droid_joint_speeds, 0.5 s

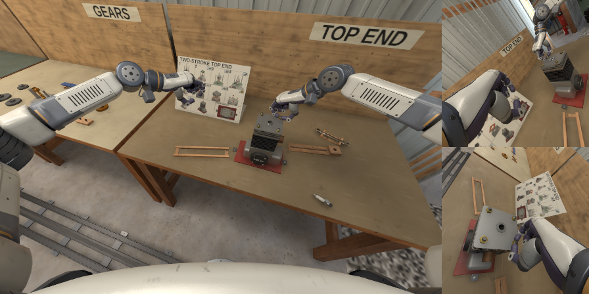R joints 88 54 -90 89 99 -53 -17, 616 -233 216, 0 -1 -100, 66 75 -1, 2, tips 18 34 106, 18 58 109, 6 44 63, -10 42 56, -22 42 51. L joints 81 46 -79 89 120 -34 -41, 639 85 292, 22 -45 -87, -39 77 -50, 10, tips 18 -29 106, 18 -65 108, 6 -44 74, -10 -40 66, -21 -39 59. Torso joints 766. Base. Head 0 50. Camera 126 1 632, 64 0 -77, 0 -100 0

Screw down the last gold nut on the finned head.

[0.12, -0.07, -0.15, 0.42, -1.25, -0.45, 2.40, 1.00, 0.000, 0.000, 0.000, 0.000, 0.000, 0.000, 0.000, 0.000, 0.000, 0.000, 0.000, 0.000, 0.000, 0.000, 0.000, 0.00, 0.00, 0.00, 0.00, 0.00, 0.00, 0.00, 0.89, 0.000, 0.000, 0.000, 0.000, 0.000, 0.000, 0.000, 0.000, 0.000, 0.000, 0.000, 0.000, 0.000, 0.000, 0.000, 0.000, 0.000, 0.000, 0.000, 0.00, 0.00]
